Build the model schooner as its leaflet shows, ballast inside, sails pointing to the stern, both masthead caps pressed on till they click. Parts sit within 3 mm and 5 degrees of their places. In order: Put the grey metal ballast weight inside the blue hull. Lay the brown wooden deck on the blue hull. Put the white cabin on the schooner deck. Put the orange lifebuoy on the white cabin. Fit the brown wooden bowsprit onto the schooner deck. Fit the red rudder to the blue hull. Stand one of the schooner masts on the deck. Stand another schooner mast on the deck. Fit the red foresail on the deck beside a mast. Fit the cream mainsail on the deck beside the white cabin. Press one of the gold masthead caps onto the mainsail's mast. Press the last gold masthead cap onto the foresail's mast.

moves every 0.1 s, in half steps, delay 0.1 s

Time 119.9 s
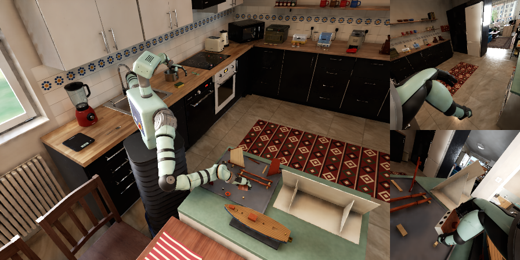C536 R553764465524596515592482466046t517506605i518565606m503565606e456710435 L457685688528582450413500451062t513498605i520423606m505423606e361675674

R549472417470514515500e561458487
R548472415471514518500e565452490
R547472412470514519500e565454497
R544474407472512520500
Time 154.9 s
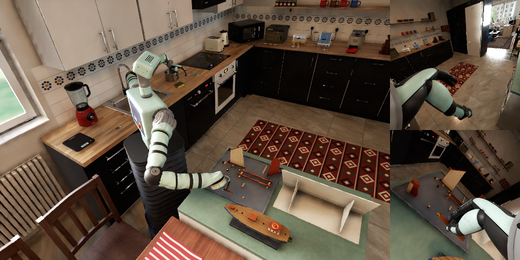C536 R519756454501600503559497581001t514531605i520545606m505545605e438692427 L457685688528582450413500451062t513498605i520423606m505423606e361675674

R474540470494500500500
R492538480
R501530490
R504518495
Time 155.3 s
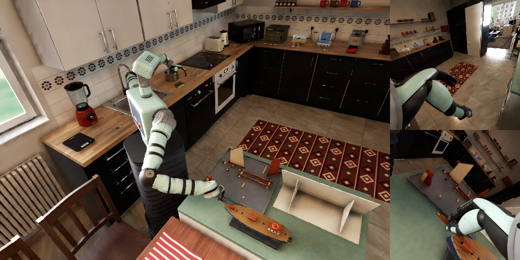C536 R515765448501600500559500581001t514531605i520545606m505545605e435697429 L457685688528582450413500451062t513498605i520423606m505423606e361675674

R505508497
hold
hold
Rt502519493m500492496
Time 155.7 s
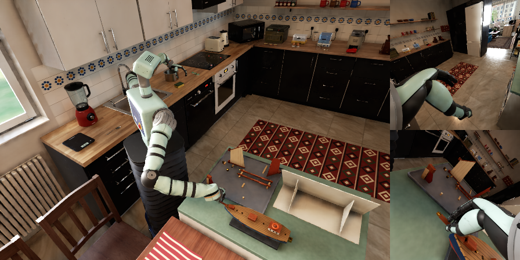C536 R515767448501600500559500581001t514531605i520545606m505545605e436698429 L457685688528582450413500451062t513498605i520423606m505423606e361675674

hold
R500498500
hold
R502498501
